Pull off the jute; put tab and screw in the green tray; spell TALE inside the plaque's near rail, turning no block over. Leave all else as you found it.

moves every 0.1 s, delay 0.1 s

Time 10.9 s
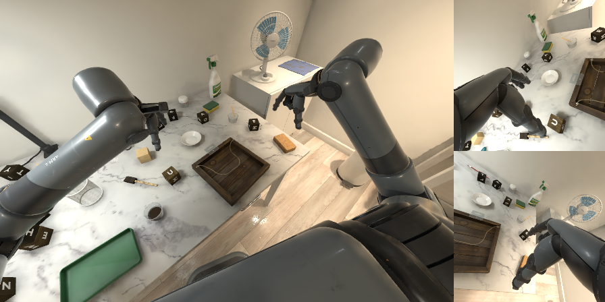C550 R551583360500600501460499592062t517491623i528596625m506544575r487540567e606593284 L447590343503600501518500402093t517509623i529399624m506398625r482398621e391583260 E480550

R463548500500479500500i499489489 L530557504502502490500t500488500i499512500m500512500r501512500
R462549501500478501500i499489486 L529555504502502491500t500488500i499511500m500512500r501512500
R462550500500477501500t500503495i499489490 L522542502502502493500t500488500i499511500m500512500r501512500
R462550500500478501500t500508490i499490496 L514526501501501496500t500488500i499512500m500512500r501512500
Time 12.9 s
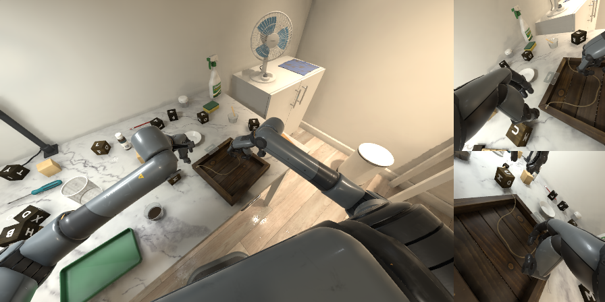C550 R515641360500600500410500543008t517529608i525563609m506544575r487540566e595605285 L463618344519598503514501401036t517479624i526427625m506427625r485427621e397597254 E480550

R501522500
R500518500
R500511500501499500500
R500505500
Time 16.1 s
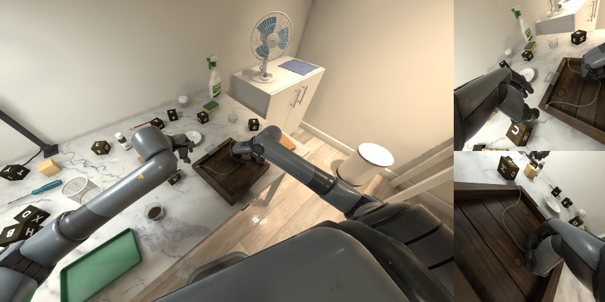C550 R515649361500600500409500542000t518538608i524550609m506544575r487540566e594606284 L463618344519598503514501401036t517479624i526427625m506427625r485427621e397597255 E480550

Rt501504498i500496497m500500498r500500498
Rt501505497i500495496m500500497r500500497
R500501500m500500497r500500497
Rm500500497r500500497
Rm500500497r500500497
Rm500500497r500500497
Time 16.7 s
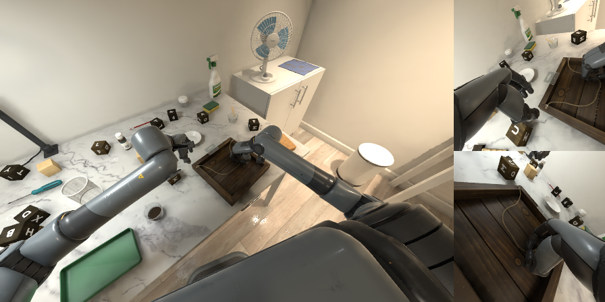C550 R515649361500600500409500542000t518538607i524550609m506544571r487540562e594606284 L463618344519598503514501401036t517479624i526427625m506427625r485427621e397597254 E480550

Rm500500497r500500497
Rm500500497
R500499500m500500497r500501498
R500497500m500500497r500501498
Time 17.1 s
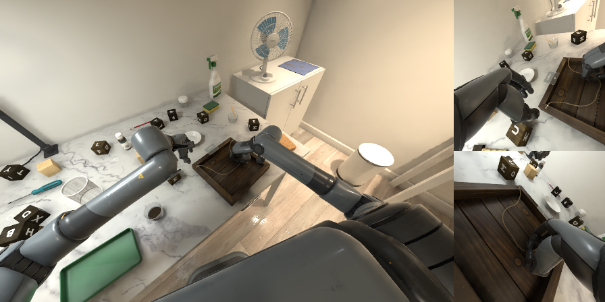C550 R515649361500600500409500542000t518538607i524550609m506544567r487540559e594606284 L463618344519598503514501401036t517479624i526427625m506427625r485427621e397597255 E480550

R500491500
R500483500m500501498r500501499
R498477504500498500500
R496473511500495500500r500501499
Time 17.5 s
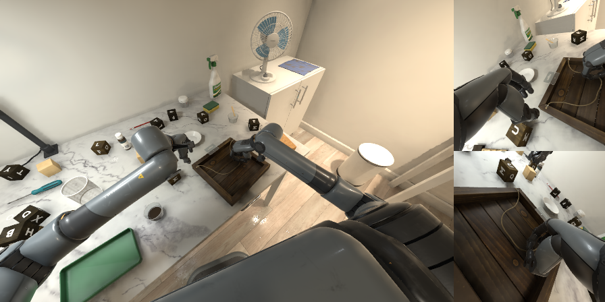C550 R516645361500600500409500542000t518538608i524550609m506544564r487542557e595605284 L463618344519598503514500401036t517479624i526427625m506427625r485427621e397597254 E480550

R495470518500493500500
R494469523500492500500
R496471522500492500500
R501478517499494500500
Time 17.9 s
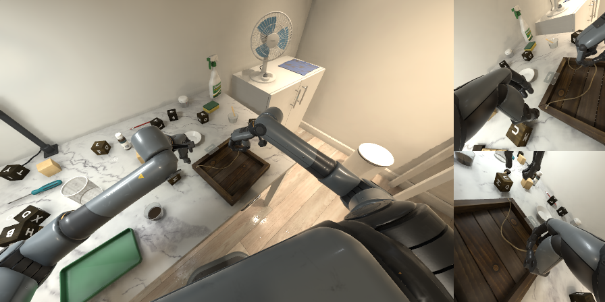C550 R513631369500600501405500532000t518538608i524550609m506545563r486543556e592599297 L463618344519598503514501401036t517479624i526427625m506427625r485427621e397597254 E480550

R507485513 L501500500
R512490510500499500500 L504501502500499500500
R512494506 L511503506500497500500t500497500i500502500m500502500r500502500
R508498503 L519505510500494500500t500493499i500505499m500503499e515502517
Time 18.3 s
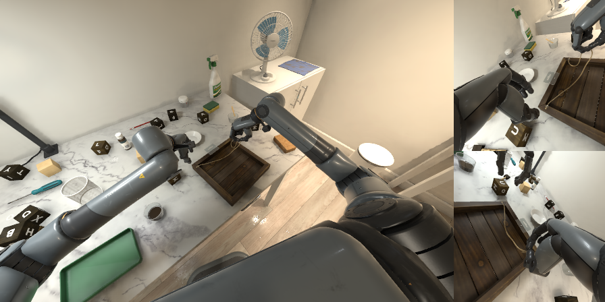C550 R516625374500600500404500528000t518538608i524550609m506545563r486543556e592596300 L464618345519598503515500401036t517479624i526427625m506427625r485427621e399598256 E480550

R505499502 L525507514500492499500t500497500i500502500m500502500e521502522
L527508516500492500500t500501500
L528508515500491500500
L529508515500491500500i500499500
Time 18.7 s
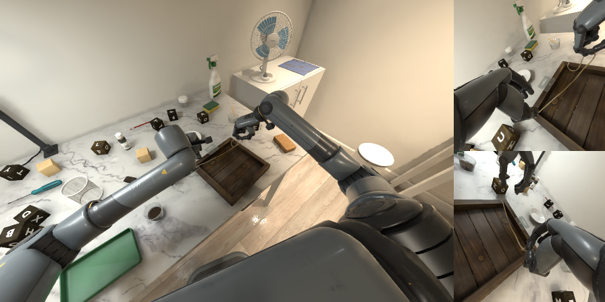C550 R518624375500600500404500528000t518538608i524550609m506545563r486543556e592596300 L473621350519598505525500403030t517475623i526430625m506429625r485429621e406598264 E480550

L528508515500491500500
L527508515501492500500
L523506512501493499500
L515504507500495499500
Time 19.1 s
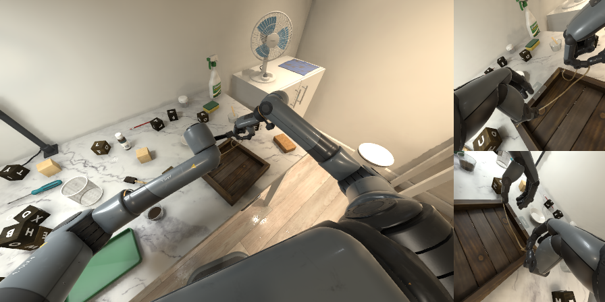C550 R518624375500600500404500528000t518538608i524550609m506545563r486543556e592596300 L487625358518598507539500408032t517477623i526429625m506429625r485429621e422599273 E480550

L507502504
hold
L501500500501500500500
hold
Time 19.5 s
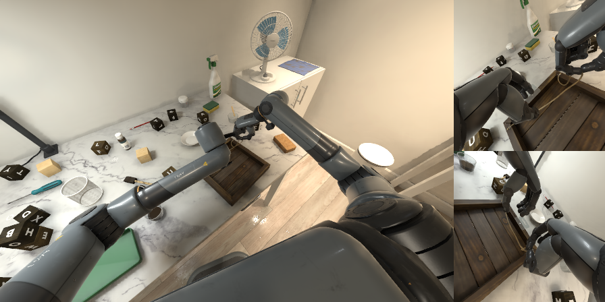C550 R518624375500600500404500528000t518538608i524550609m506545563r486543556e592596300 L490626359518598508542499409032t517477623i526429625m506429625r485429621e424599274 E480550

R500500500
hold
R501500501
R502499501
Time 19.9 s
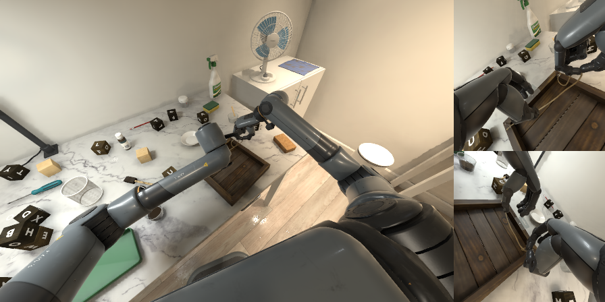C550 R518624375500600500404500528000t518538608i524550609m506545563r486543556e592596300 L490626359518598508542500409032t517477623i526429625m506429625r485429621e424599274 E480550

R504498502
R504498501
R503499501
hold
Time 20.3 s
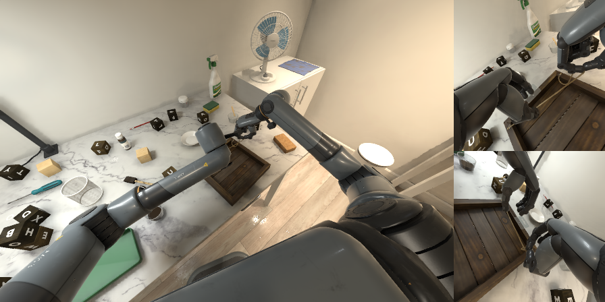C550 R520624375500600500404500528000t518538608i524550609m506545563r486543556e593595300 L490626359518598508542500409032t517477623i526429625m506429625r485429621e424599274 E480550

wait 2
Li500501500m500501500r500501500
L500504500r500504500
L500510500t501490499i500506499m500504499
L501518499t500498500i500502500m500503500r500502500e499503497
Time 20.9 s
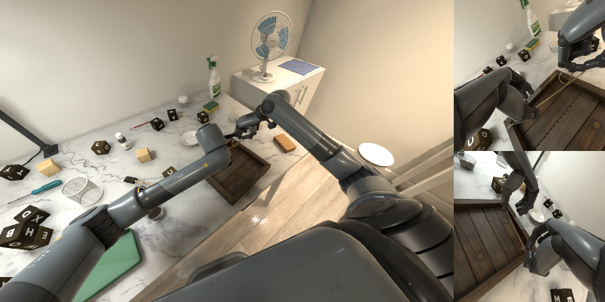C550 R520624375500600500404500528000t518538608i524550609m506545563r486543556e593595300 L490627360518598508542500409030t517477623i526430625m506430625r485431621e424600274 E480550

L501523499t500495499i500503499m500503499r500501500e499504497
L500520500t501485496i499509498m500506498
L500513500t500498500i500502500m500501500
L501506499t500493498i500504499m500502499
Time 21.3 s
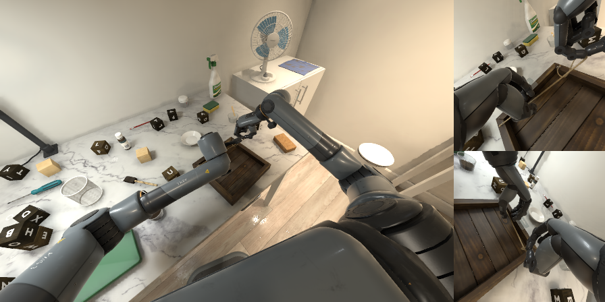C550 R520624375500600500404500528000t518538608i524550609m506545563r486543556e593595300 L490636359518598508542500409011t518464621i525438623m506436623r486433621e424601272 E480550

Lt499509502i500495501m500497501
L500500500
Lt499504502i500499501m500501501r500503500
Lt500498501i500503501m500504501r500505500
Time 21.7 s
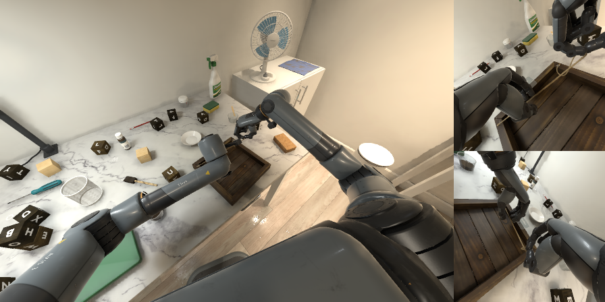C550 R520624375500600500404500528000t518538608i524550609m506545563r486543556e593595300 L491636359518598508542500409021t517471623i525434624m506434624r486434621e424602272 E480550

Lt500496500m500505500r500505500
Lt500495500i500505500m500505500r500505500
Lt500496500i499506500m500506500r500505500
Lt500496500i499506500m500505500r500505500
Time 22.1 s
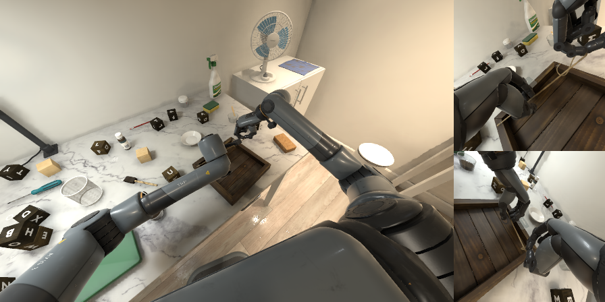C550 R520624375500600500404500528000t518538608i524550609m506545563r486543556e593595300 L491636359518598508542500409009t517466623i525440625m506441625r486440621e424602272 E480550

Lt500496500i499506500m500506500r500505500
Lt500496500i499506500m500506500r500505500
Lt500496500i500505499r500505500
Lt500496500
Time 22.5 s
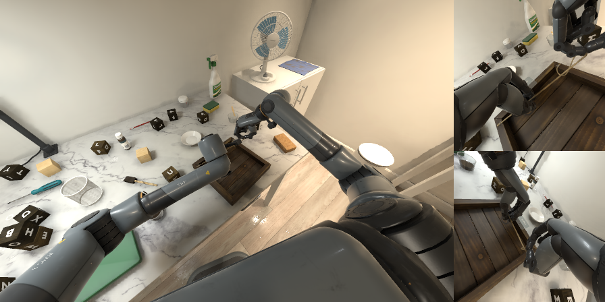C550 R520624375500600500404500528000t518538608i524550609m506545563r486543556e593595300 L491636359518598508542500409000t517461624i524447625m506448625r487446621e424602272 E480550

Lt500496500i500505499m500505500r501506500
Lt500495500
Lt500494500
Lt501490497i500505498m500504498
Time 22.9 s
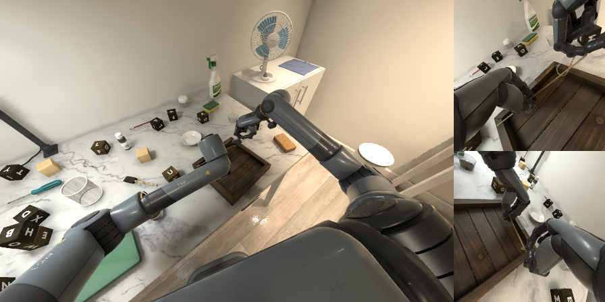C550 R520624375500600500404500528000t518538608i524550609m506545563r486543556e593595300 L491636359518598508542500409000t516460625i524449625m506451626r487452621e424602272 E480550

Lt503476490i499514494m500508495
Rt500505498 Lt505464481i498521490m500512493
Rt500503498i500499498m500499502r500499502 Lt506461478i498524488m500513492
Rt500498499i501505499m500498507r500499505 Lt507463479
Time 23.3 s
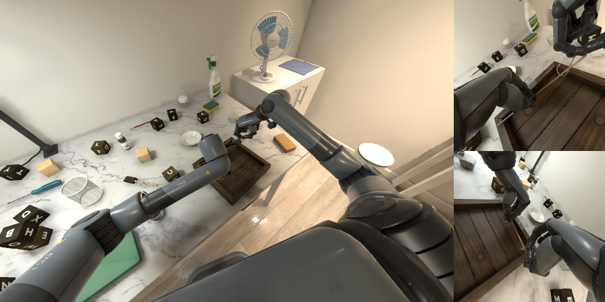C550 R520624375500600500404500528000t517539608i524550609m506545564r487542557e593595300 L491636359518598508542500409000t515456623i524450625m506452625r487452621e424602272 E480550

Rt500494500i501509500m500500508r500500507
Ri501509501m500501507r500500507
Rm500500505r500499505
Ri500502500
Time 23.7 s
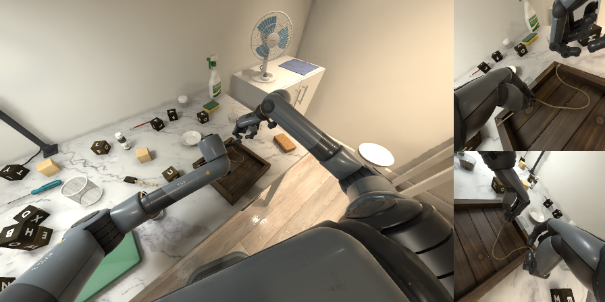C550 R520624375500600500404500528002t517534607i525559609m506544572r487542565e593595300 L490636359518598508542500409000t515455623i524450625m506452625r487452621e424602272 E480550

hold
hold
Rr500500501
hold
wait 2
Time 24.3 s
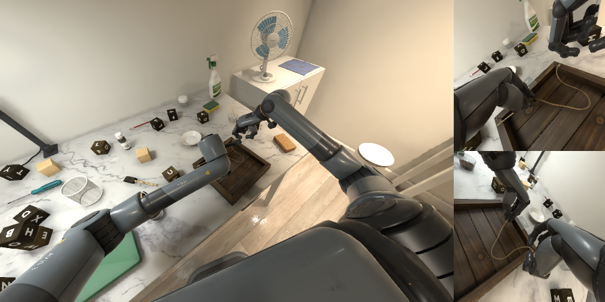C550 R520624375500600500404500528003t517533608i525560609m506543575r487541567e593595300 L491636359518598508542500409000t515455623i524450625m506452625r487452621e424602272 E480550

R500498500 L497498499500504501500
R500495500 L493495498500510502500
R499491499 L486489496500519504500
R496491497500499500500 L481485493500527505500
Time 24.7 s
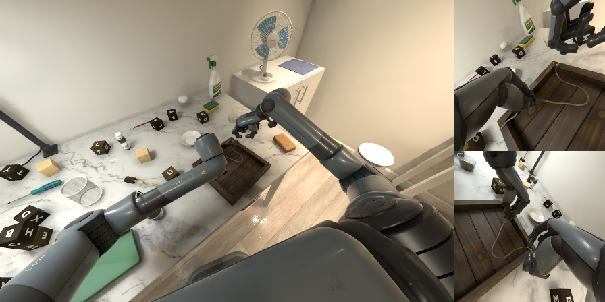C550 R520622375500600500404500528003t517533608i525560609m506543575r487541567e593595301 L487634358516599506528501404000t515455623i524450625m506452625r487452621e419600271 E480550

R487501488500496500500 L477483492500532505500e459479492
R477514477500493500500 L476482492501534506500
R469524469500491500500 L476482492501534506500
R466530466500490500500 L477483492500534506500
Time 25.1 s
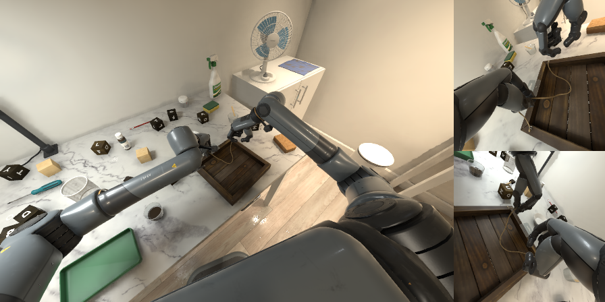C550 R511626367500600500402500519003t517533608i525560609m506543575r487541567e591598299 L477627355508600501479503402000t515455623i524450625m506452625r487452621e402590267 E480550

R470533471500491500500 L477482492500534506500
R478533480500493501500 L479483492500531505500
R488532491 L485487495500523503500
R495530498 L491491498500514502500
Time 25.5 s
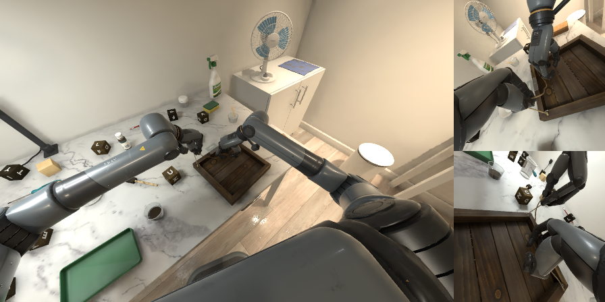C550 R501641358500600500400500509003t517533608i525560609m506543575r487541567e588603297 L469620351501600500439501421000t515455623i524450625m506452625r487452621e393579265 E480550

R499522501501500500500 L496495499500506501500
R500513501 L498497499
R500506500
hold
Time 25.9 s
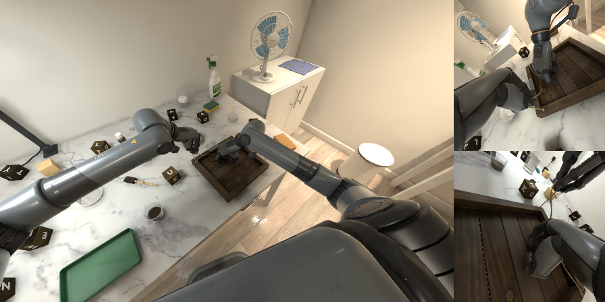C550 R500648358500600500400500509003t517533608i525560609m506543575r487541567e587605296 L467619351500600500435500424000t515455623i524450625m506451625r487452621e392578265 E480550

hold
hold
hold
R501501500
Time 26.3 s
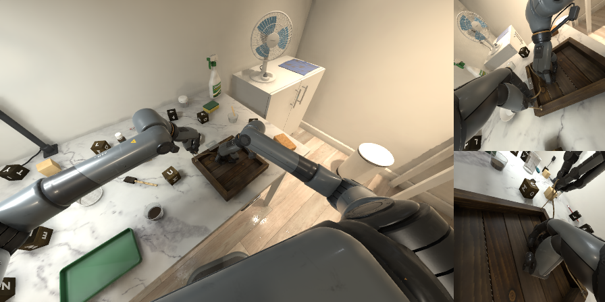C550 R500648358500600500400500509003t517533608i525560609m506543575r487541567e587605295 L467619351500600500435500424000t515455623i524450625m506451625r487452621e392578265 E480550

R500504500
R500506500
R500508500 L500499500500501501500m500513492
R501510499i500500501
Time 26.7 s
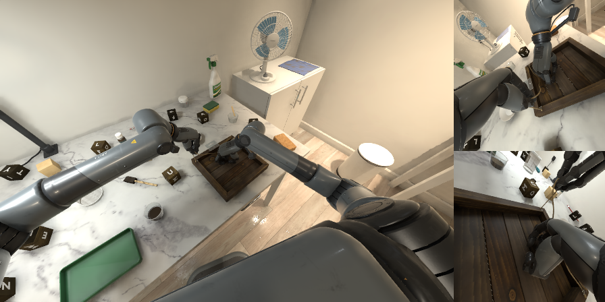C550 R500649359499600501400499509003t518533607i525560608m506543575r487541567e586605296 L467620351500600499434500425000t515455623i524450625m506451626r487452621e392578265 E480550

R501511499 L501496501500500500500
R501513499t500502500i500498500m500500499r500500498
R502515499t500504499i500497499m500500497r500500497 L500496501
R502517499t500504500r500500497
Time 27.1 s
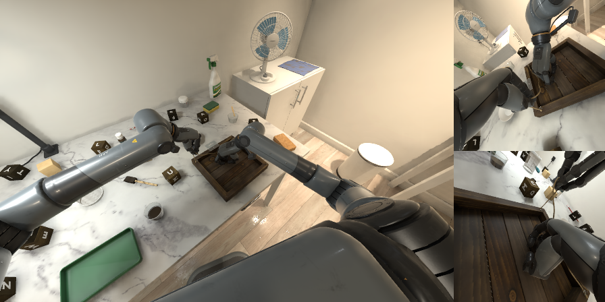C550 R500649359499600501400499509002t518533606i525559607m506543574r487541566e586605296 L467620351500600499434499425000t515455623i524450625m506450626r487452621e392578266 E480550

Rm500500497r500500497
R502517498m500500497r500500497
R502518498
Rt500501502m500500497r500500497
hold
Rm500500497r500501497
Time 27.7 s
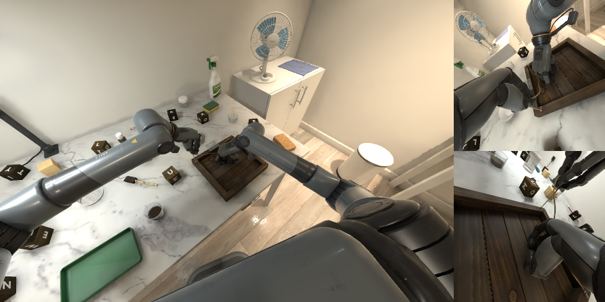C550 R500650360499600501400498509000t518536603i525557605m506544567r487541559e586606296 L467620351500600499434500425000t515455623i524450625m506450626r487452621e392578266 E480550

hold
Rm500500497r500501498
R503518498 L500496503
L501494503
R503519498m500501499r500501499 L503489505
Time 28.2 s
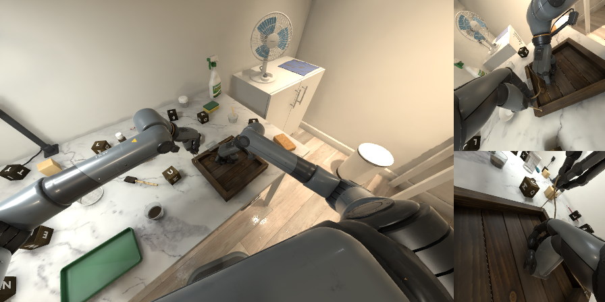C550 R500650360498600501400498509000t518536603i525557605m506544564r487542557e586606296 L468619351500600499434499425000t515455623i524450625m506450626r487452621e393578267 E480550

L506484507
L507479508
L507476508
L507475508
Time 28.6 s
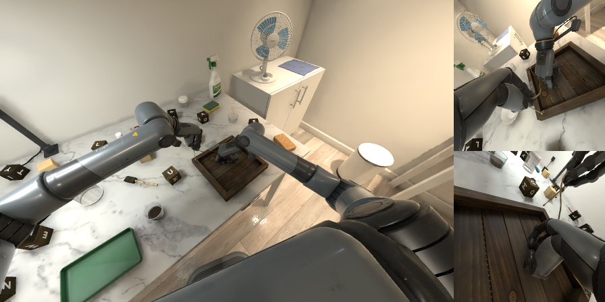C550 R500650360498600501400498509000t518536603i525557604m506545564r486543556e586606296 L470614353501600498434499425000t515454623i524450625m506449627r487452621e394576269 E480550

L508475508
L508477507
L508476508
L508476508
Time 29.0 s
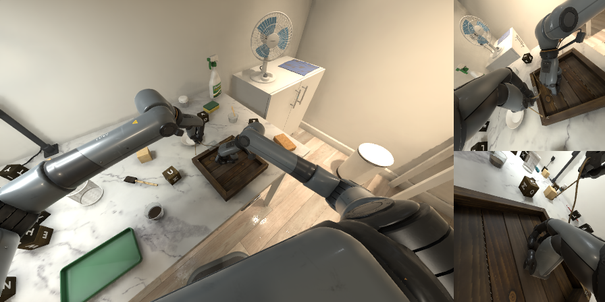C550 R500650360498600501400498509000t518536603i525557604m506545563r486543556e586606296 L473606356501600499434500425000t515455623i524450625m506450626r487452621e397572273 E480550

L507478507
L504492505
L502496505e501494503
R502520497 L501499504e500494502
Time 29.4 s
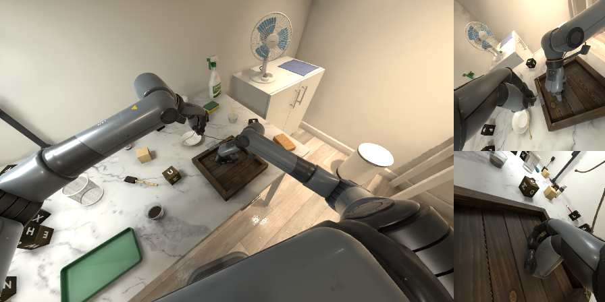C550 R500650360498600502400498509000t518537603i525557604m506545563r486543556e586606296 L475598358500600500434500425000t515455623i524450625m506451626r487452621e398568277 E480550

Le500499500
hold
L499503503500500500500
R503520497
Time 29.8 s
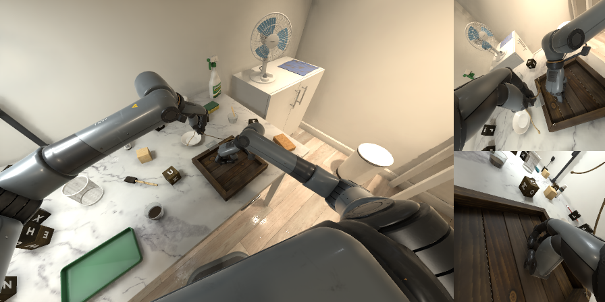C550 R500650360498600502400498509000t518537603i525556604m506545563r486543556e585606297 L475598358500600500434500425000t515455623i524450625m506451626r487452621e398568277 E480550

hold
hold
L504499507499498500500
L510495514499496500500
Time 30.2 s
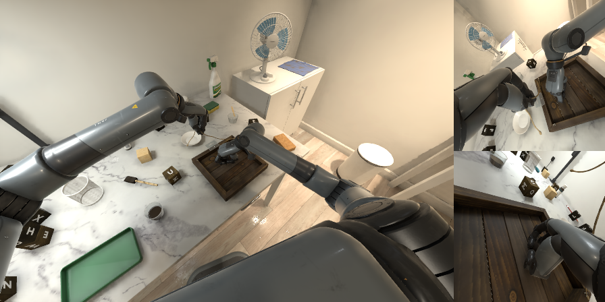C550 R500650360498600502400498509000t518537603i525556604m506545563r486543556e586606297 L475598358500600500435500424000t515455623i524450625m506451626r487452621e398569277 E480550

L520489526500492500500
L529483536500488500500
L534481541500487500500
L535480542500487500500
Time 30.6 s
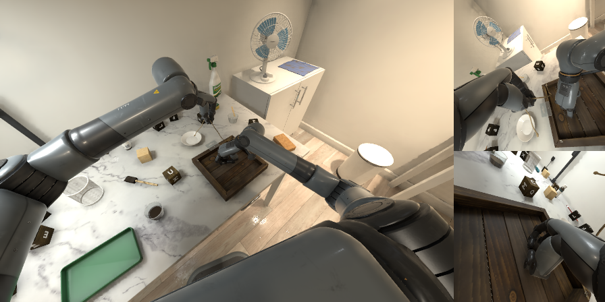C550 R500650360498600502400498509000t518537603i525556604m506545563r486543556e586606296 L485592369500600499445499416000t515455623i524450625m506451626r487452621e408565285 E480550

L534480542501486500500
L533480541501486500500
L529480535501488500500
L523480528501491500500
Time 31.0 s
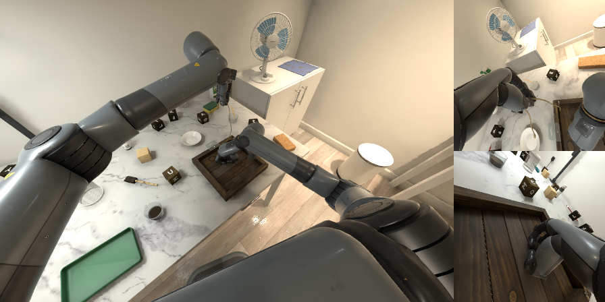C550 R500650360498600502400498509000t518537603i525556604m506545563r486543556e585606296 L501582387500600499465499406000t515455623i524450625m506451626r487452621e437553297 E480550

L513481518501495500500
L505481509
L501481505
L501482504
